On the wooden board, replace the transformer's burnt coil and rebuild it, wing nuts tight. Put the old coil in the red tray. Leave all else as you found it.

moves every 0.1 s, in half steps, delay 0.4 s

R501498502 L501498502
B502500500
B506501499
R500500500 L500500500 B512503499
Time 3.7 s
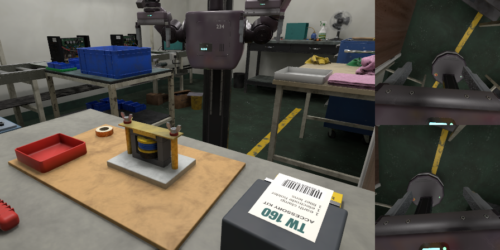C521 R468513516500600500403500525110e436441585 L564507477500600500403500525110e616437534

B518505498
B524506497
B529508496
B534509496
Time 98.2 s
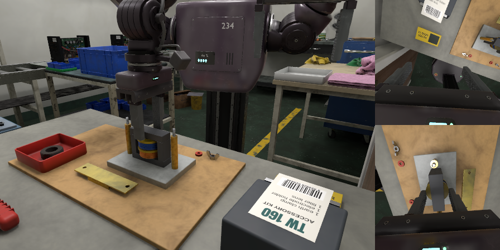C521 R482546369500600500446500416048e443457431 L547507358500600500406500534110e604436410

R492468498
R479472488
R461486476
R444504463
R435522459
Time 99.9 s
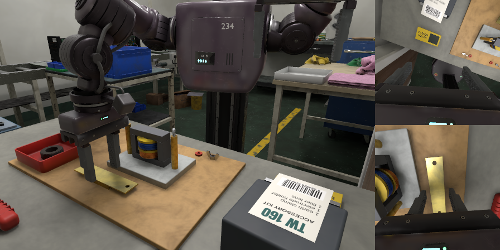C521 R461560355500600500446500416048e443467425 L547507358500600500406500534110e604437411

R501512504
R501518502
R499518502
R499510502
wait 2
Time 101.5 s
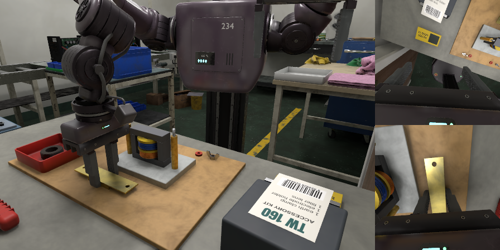C521 R461565355500600500446500416034e442470425 L547507358500600500406500534110e604437411

R539410530
R553418540e512454524
R562432545e512460522
R560452544500500500500e513468518
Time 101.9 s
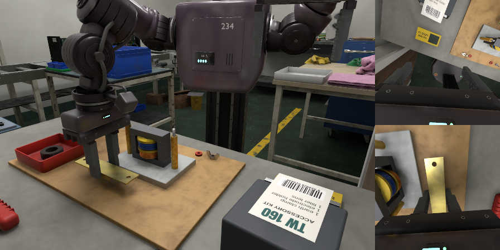C521 R462558356500600500446500416034e442466426 L547507358500600500406500534110e604437411

R554472538e517472515
R536496527e511486505
R518512516e501502496
R508514509e498508493
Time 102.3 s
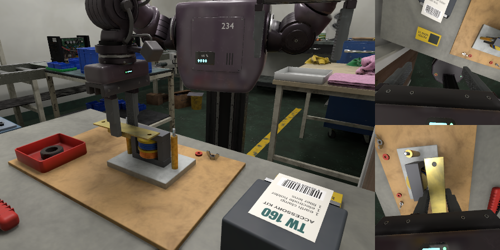C521 R472542363500600500446500416034e444456432 L547507358500600500406500534110e604436411

R501508502e500506494
R499504502e501504496
hold
hold
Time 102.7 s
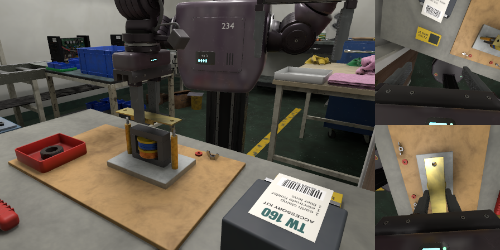C521 R482538369499600500446500416034e445452434 L547507358500600500406500534110e604436411

hold
hold
R499504502
R499508502
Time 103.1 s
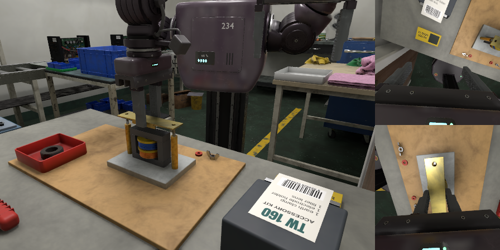C521 R482540370500600500446500416034e445453434 L547507358500600500406500534110e604436411

R499512502
R499514504
R499514504
R499514502
R501510502
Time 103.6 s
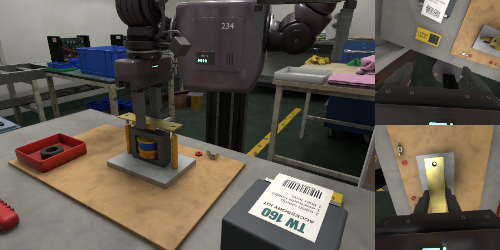C521 R482541369500600500446500416034e445454433 L547507358500600500406500534110e604436411

hold
hold
R499498502
R499498502500500500511
